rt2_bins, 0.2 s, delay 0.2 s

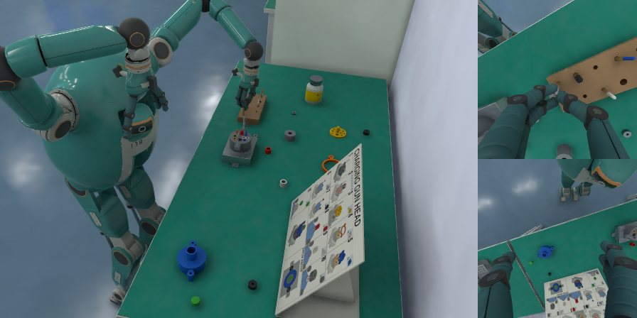R 322 -187 395, 0 0 -100, 0 100 0, 126, tips 0 -75 146, 12 74 147, -12 74 147. L 309 448 79, -7 -7 -99, 22 97 -8, 0, tips 0 6 146, 12 -8 147, -12 -5 146. Base. Camera 968 -936 1067, -34 69 -64, 89 46 3

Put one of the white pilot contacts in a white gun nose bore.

0 128 128 128 128 128 128 0 128 128 128 128 128 128 128 128 128 135 114 159 128 128 115 255 128 128 128 128 128 128 128 128 128 128 128 128
